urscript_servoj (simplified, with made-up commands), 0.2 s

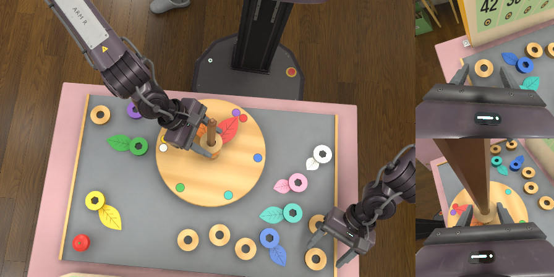R joints 77 65 -92 115 -42 10 62, 465 -108 146, 17 66 -73, 97 -24 0, 54. L joints 74 48 -96 79 -26 -10 90, 684 213 71, 62 -28 -73, -41 -91 0, 72. Torso joints 757. Base. Camera 676 -86 1044, -24 -3 -97, -15 99 0
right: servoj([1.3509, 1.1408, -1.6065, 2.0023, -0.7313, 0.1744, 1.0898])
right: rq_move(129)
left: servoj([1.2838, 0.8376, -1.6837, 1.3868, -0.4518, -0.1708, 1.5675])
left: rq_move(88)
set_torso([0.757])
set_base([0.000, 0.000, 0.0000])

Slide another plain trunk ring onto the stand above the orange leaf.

right: servoj([1.3157, 1.1295, -1.6201, 1.9808, -0.7000, 0.1584, 1.0598])
right: rq_move(152)
set_base([0.000, 0.000, -0.0003])
